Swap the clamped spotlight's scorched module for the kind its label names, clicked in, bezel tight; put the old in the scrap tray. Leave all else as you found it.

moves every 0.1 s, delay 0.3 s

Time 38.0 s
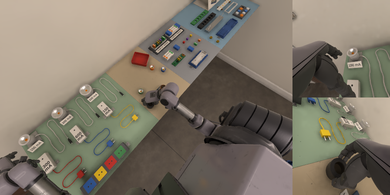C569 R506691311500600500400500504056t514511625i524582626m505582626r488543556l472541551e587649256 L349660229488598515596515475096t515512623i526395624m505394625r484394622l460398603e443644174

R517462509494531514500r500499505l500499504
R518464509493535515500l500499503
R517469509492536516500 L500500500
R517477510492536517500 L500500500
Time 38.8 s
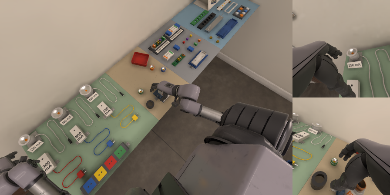C569 R515664318465593497436478574067t515506625i524587626m505588626r489540566l473538559e618630261 L349660229488598515596515475096t515512623i526395624m505394625r484394622l460398603e443644174

R518503509493538516500
R517503509493537515500
R517504508493537515500
R517503508493537515500
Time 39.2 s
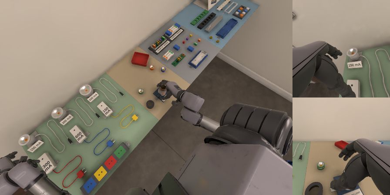C569 R522663322446584511486479597067t515506625i524587626m505588626r489540566l473538559e616630244 L349660229488598515596515475096t515512623i526395624m505394625r484394622l460398603e443644174

R516503508492536515500
R513502507493532514500
R511502507494528512500
R509502505496522509500
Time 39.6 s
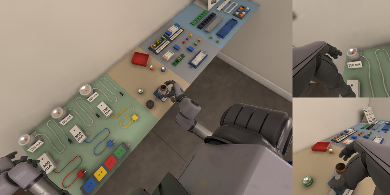C569 R529664326440573532540492591067t515506625i524587626m505588626r489540566l473538559e605635230 L349660229488598515596515475096t515512623i526395624m505394625r484394622l460398603e443644174

R506501503497515506500
R503500502498508503500
R501500501
hold
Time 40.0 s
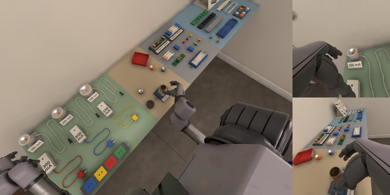C569 R533664329444567548570507571067t515506625i524587626m505588626r489540566l473538559e595640226 L349660229488598515596515475096t515512623i526395624m505394625r484394622l460398603e443644174

hold
hold
Rt500498500i500502500m500494498
Rt501493500i501508500m500477490
Rt500487500i501514500m500464472
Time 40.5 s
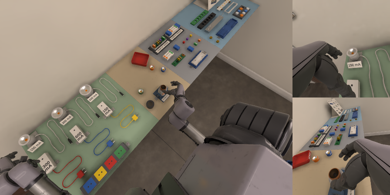C569 R534664329445567550572509568067t515506625i524587626m505588626r489540566l473538559e593641226 L349660229488598515596515475096t515512623i526395624m505394625r484394622l460398603e443644174

Rt500485499i501514499m500465460
Rt500489498m500481462
hold
hold
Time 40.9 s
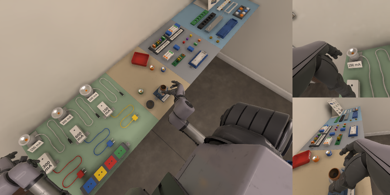C569 R534664329445567550572509568067t515495625i525600626m505556605r489540566l473538559e593641226 L349660229488598515596515475096t515512623i526395624m505394625r484394622l460398603e443644174

Rm500500497
Rt500502501i499496501
Rt500505502i499493501
R499501501t500508501i499491500
R499503501t500510501i499490500
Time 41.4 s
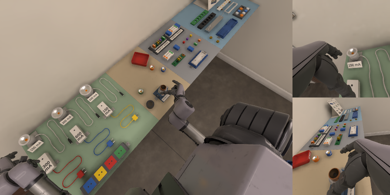C569 R534664329445567550572509568072t515487623i526604625m505544575r489540566l473538559e593641226 L349660229488598515596515475096t515512623i526395624m505394625r484394622l460398603e443644174

R498504501t500510500i499490500
R498505502t500510500i499490500
R497505503t500511500i499490500
R497506503t500511500i500496500
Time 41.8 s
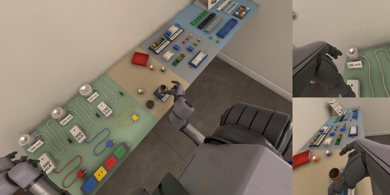C569 R533664330445567550572509568060t515494624i525595626m505544574r489540566l473538559e592641226 L349660229488598515596515475096t515512623i526395624m505394625r484394622l460398603e443644174

R497507503t500504500i500495500
R497508503t500503500
R496508504t500502500
R496509504
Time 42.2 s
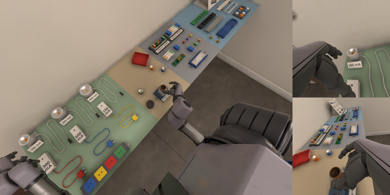C569 R532667331445567550572509568038t515509625i524582626m505544574r489540566l473538559e592642227 L349660229488598515596515475096t515512623i526395624m505394625r484394622l460398603e443644174

R496509503i500496500
R496508503t501512499i499486498m500500498r500500498l500500499
R497507503t500501500i500501500m500499500r500500501l500500501
R497507503r500500501l500500501
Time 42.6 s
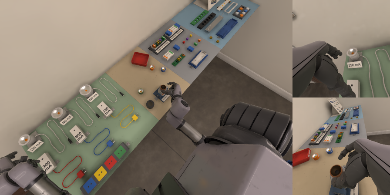C569 R531670332445567550572509568034t515513625i523579626m505544574r489540566l473538559e590643228 L349660229488598515596515475096t515512623i526395624m505394625r484394622l460398603e443644174

R497506503m500500501
R497505502
R498504502
R499503501
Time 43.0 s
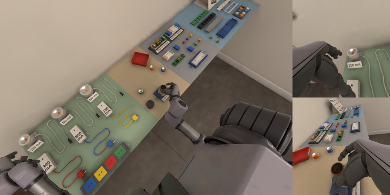C569 R530673333445567550572509568026t515518624i523574625m505543574r489540565l473538559e589644230 L349660229488598515596515475096t515512623i526395624m505394625r484394622l460398603e443644174

hold
R500501500
Rt500503500i500498500
Rt500506500i500495500
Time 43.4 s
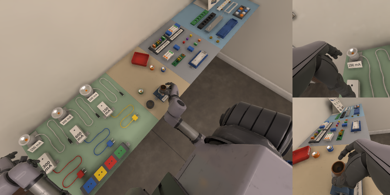C569 R528675334445567550572509568032t515514625i523579626m505544574r489540566l473538560e588644230 L349660229488598515596515475096t515512623i526395624m505394625r484394622l460398603e443644174

Rt500509500i499492500
Rt500511500i499490500
Rt500507500i499492500
Rt501511497i499489497m500500499r500500499l500500499
Rt503527491i498473490m500500497r500500497l500500497
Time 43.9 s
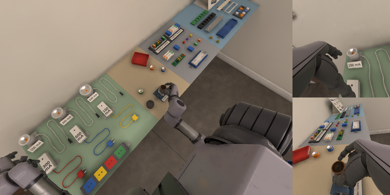C569 R528675334445567550572509568024t515519625i523574626m505544574r489540566l473538560e588644231 L349660229488598515596515475096t515512623i526395624m505394625r484394622l460398603e443644174

Rt505541482i497461480
Rt505541482i497461480m500500497r500500497l500500498
Rt506543481i496458478m500500497r500500497l500500498
Rm500500497l500500498
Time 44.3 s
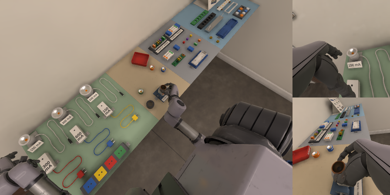C569 R528675334445567550572509568019t514523624i523570626m505544572r489540564l473538558e588644231 L349660229488598515596515475096t515512623i526395624m505394625r484394622l460398603e443644174

Rm500500497r500500497l500500498
hold
Rm500500497r500501497l500501498
R501498500
R501496500t507542481m500500497r500501498l500501498
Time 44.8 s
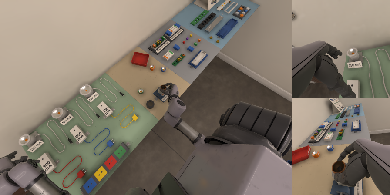C569 R528675334444567549572510568018t513524624i523570625m505544568r489540561l473538555e588644231 L349660229488598515596515475096t515512623i526395624m505394625r484394622l460398603e443644174

R501493500
R501489500
R501486500t510542481m500501499r500501499l500501498
R499481501
R494476509500498499500
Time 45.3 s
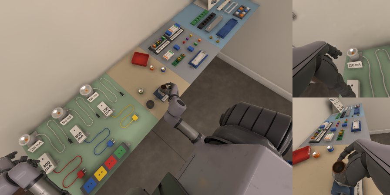C569 R528675334444567549572510568017t512524624i523570625m505544564r488541557l473539553e588644231 L349660229488598515596515475096t515512623i526395624m505394625r484394622l460398603e443644174

R489475519500495499500
R480484535500490499500t513542481r500501500
R473495547500487499500
R470502554500485498500
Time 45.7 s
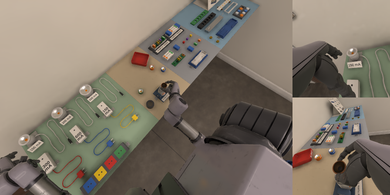C569 R528667335444567549572509569017t510525624i523570625m505545563r488542556l472540551e587645232 L349660229488598515596515475096t515512623i526395624m505394625r484394622l460398603e443644174

R469503554499485498500
R469504554499485498500
R469504554499485498500
R469505555500485498500
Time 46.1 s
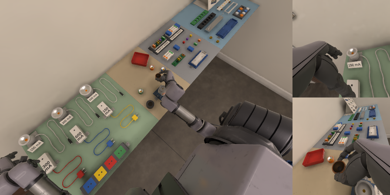C569 R517663352438568539559508580018t513524624i523570625m505545563r488543556l472540550e587649256 L349660229488598515596515475096t515512623i526395624m505394625r484394622l460398603e443644174

R469505554500485498500
R469509553499485498500
R469514552499485498500
R470520550500486498500
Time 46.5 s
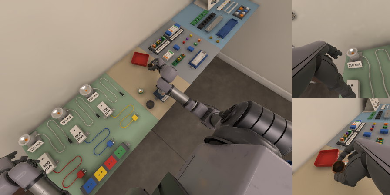C569 R504665374433571524541508591018t513524624i523570625m505545563r488543556l472540550e581648280 L349660229488598515596515475096t515512623i526395624m505394625r484394622l460398603e443644174

R472525548500487498500
R474526543500489498500
R478523536500491499500
R483519527500492499500
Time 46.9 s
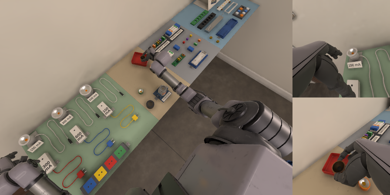C569 R493670392432572510523508597018t514524624i523570625m505545563r488543556l472540550e565643298 L349660229488598515596516475096t515512623i526395624m505394625r484394622l460398603e443644174

R488514518500495499500
R493509509500498499500
hold
R500501500500500499500
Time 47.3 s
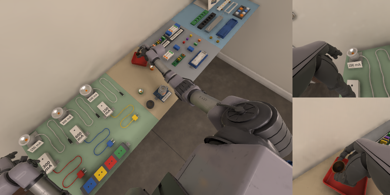C569 R483679409432573499508508599018t514524624i523570625m505545563r488543556l472540550e547633311 L349660229488598515596516475096t515512623i526395624m505394625r484394622l460398603e443644174

hold
hold
hold
Rt511543480i497457477
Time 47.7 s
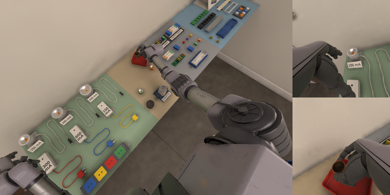C569 R481682412433574497504508600018t514524624i523570625m505545563r488543556l472540550e543630314 L349660229488598515596515475096t515512623i526395624m505394625r484394622l460398603e443644174

R500503499
R499507500
R499512500
R498516500
